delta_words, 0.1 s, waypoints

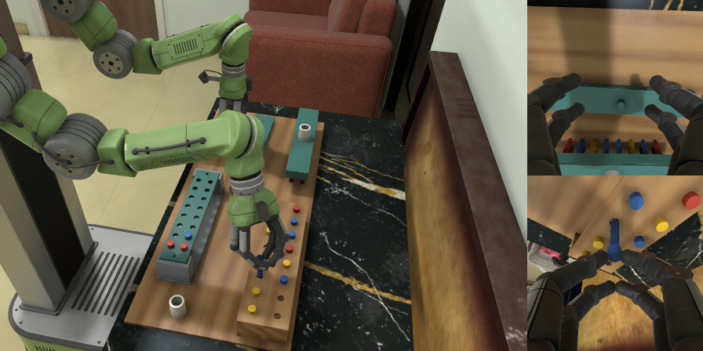R 27 738 548, 22 90 -37, 87 -1 49, 11, tips 18 -14 146, 18 13 146, -18 7 143, -18 -7 143. L -54 774 1042, 0 100 0, 18 0 98, 71, tips 18 43 146, 18 -43 146, -18 -43 146, -18 43 146. Base. Camera 1597, 2 69 73, 100 -4 0

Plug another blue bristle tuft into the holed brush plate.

R left 94 up 25 away 51 tipaway 0 close 11t500507498i500491496m500499499r500501499 L right 0 open 1t500501500i500500500m500499500r500500500 B500500500
